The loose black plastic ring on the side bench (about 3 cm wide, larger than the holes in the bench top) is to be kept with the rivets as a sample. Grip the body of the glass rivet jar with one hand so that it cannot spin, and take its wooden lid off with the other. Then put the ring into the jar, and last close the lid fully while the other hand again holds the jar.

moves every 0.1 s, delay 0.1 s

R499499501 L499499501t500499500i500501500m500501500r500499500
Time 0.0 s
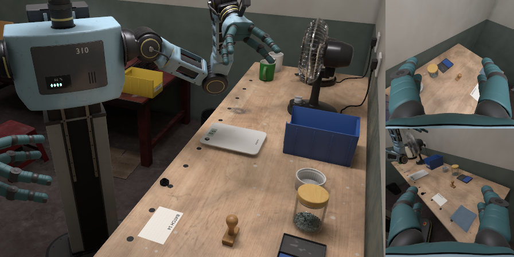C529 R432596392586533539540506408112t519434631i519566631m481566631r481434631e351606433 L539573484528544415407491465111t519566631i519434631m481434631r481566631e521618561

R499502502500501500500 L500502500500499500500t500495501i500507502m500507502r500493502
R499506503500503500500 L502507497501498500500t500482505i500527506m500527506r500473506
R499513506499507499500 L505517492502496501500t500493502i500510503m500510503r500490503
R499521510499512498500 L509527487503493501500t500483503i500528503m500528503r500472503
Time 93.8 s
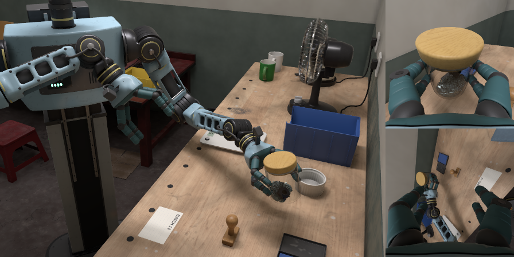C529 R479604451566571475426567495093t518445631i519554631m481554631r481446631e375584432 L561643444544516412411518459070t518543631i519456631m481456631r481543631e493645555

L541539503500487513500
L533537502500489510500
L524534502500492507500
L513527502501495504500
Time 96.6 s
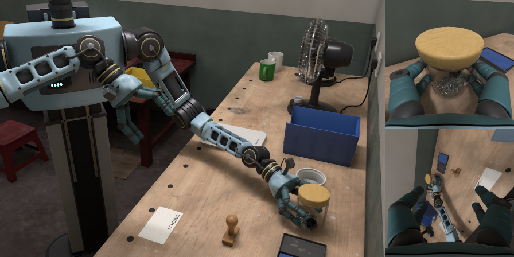C529 R479604451566571475426567495093t518445631i519554631m481554631r481446631e375584432 L581668445556526422419499441070t518543631i519456631m481456631r481543631e497644543

Lt500504500i500496500m500496500r500504500
Lt500511500i500492500m500491500r500510500
Lt500516500i500485500m500485500r500516500
Lt500512500i500489500m500490500r500512500
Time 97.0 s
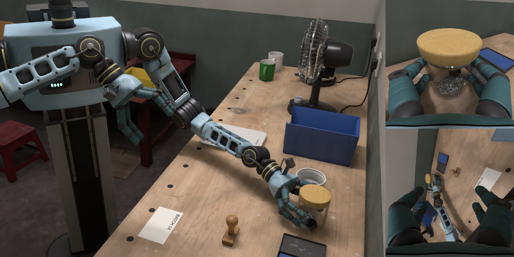C529 R478604451566571475426567495093t518445631i519554631m481554631r481446631e375584432 L581668445556526422419499441080t519548631i519451631m481451631r481547631e497644543

Lt500505500i500494500m500495500r500506500
hold
Lt500499500i500501500m500501500
L498499502
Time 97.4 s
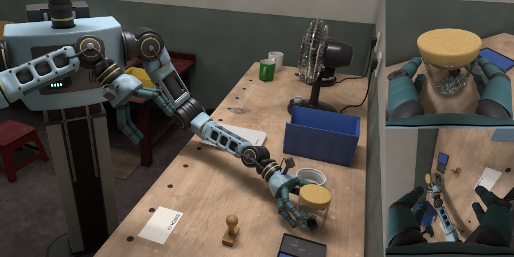C529 R478604451566571475426567495093t518445631i519554631m481554631r481446631e375584432 L581668445556526422419499441102t519559631i519441631m481441631r481558631e497644543

L496498504501500500500
L492496509502501501500
L488493514504501502500
L484488520506501504500
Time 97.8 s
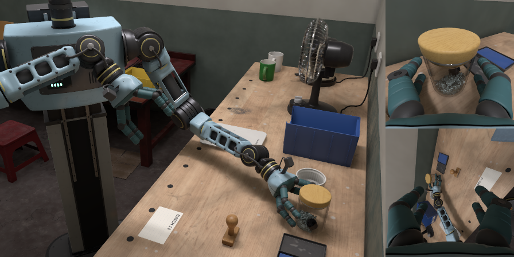C529 R478604451566571475426567495093t518445631i519554631m481554631r481446631e375584432 L580667447556527422419500442100t519558631i519442631m481442631r481558631e496645544

L481483525509501506500
L480476528512501508500
L480471529514500509500
L482468528513500508500
